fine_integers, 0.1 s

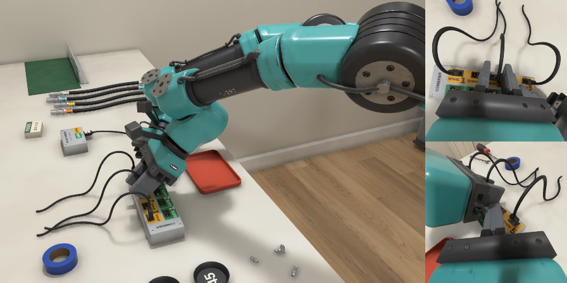R 839 -63 52, 15 94 -31, 99 -15 1, 0. L 841 -6 56, 64 32 -70, 44 -90 0, 24. Camera 637 653 551, 7 -86 -50, -100 -9 1
83905,-6283,5155,-15680,-13477,-11418,0,84103,-580,5563,-26722,-6193,-11267,2364

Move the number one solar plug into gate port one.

83585,-6000,2992,-15940,-13644,-11121,34,84165,-608,5463,-26728,-6190,-11261,0
